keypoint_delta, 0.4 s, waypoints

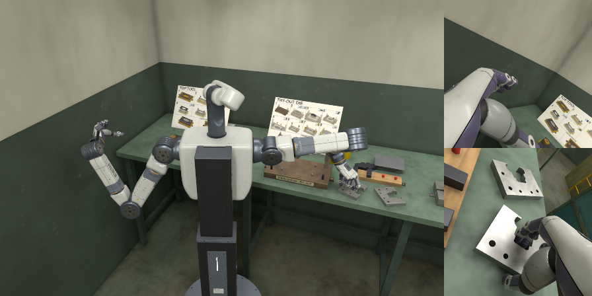R 621 1061 1422, 0 100 0, 73 0 -69, 54, tips 15 12 125, 24 81 125, 6 81 125, -10 40 66, -21 39 60. L -544 721 1476, 54 23 81, 76 28 -59, 96, tips 15 12 123, 21 -106 124, 4 -106 125, -13 -107 122, -28 -104 102. Base. Camera 1075, -1 50 87, 100 3 0

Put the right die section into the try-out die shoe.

R500500500508501491491501508t500506500i500493500m501493500r500500500l500500500 L500500500 B500500500
